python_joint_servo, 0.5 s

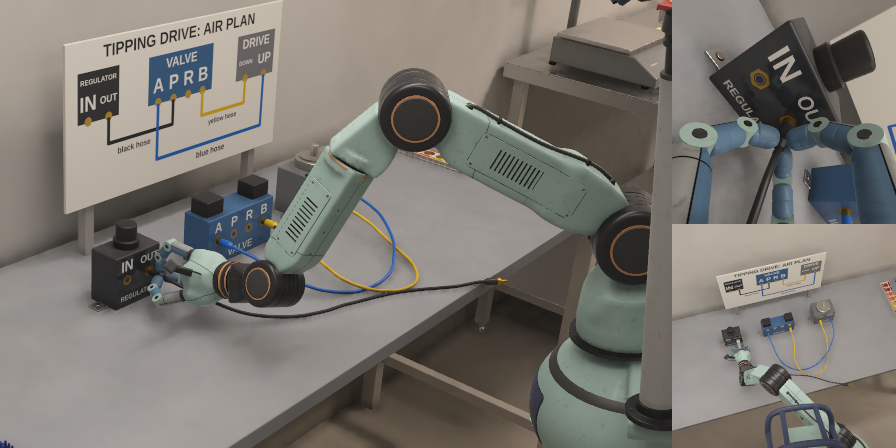R joints -13 51 96 42 -54 41, 702 30 901, 89 -35 -29, -19 -86 48, 8, tips 0 -13 133, 9 6 131, -11 5 133. Torso joints 268. Base. Camera 76 1590 1769, 19 -89 -41, -96 -25 9
arm.servo_j([-0.222, 0.892, 1.672, 0.740, -0.947, 0.722])
arm.gripper.move(0.008)
arm.move_thumb(0.000, -0.013, 0.133)
arm.move_index(0.009, 0.006, 0.131)
arm.move_middle(-0.011, 0.005, 0.133)
torso.move(0.268)
base.move(0.000, 0.000, 0.000)

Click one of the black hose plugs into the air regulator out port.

arm.servo_j([-0.227, 0.886, 1.688, 0.741, -0.960, 0.730])
arm.move_thumb(0.000, 0.004, 0.120)
arm.move_index(-0.011, -0.006, 0.113)
arm.move_middle(0.011, -0.006, 0.112)
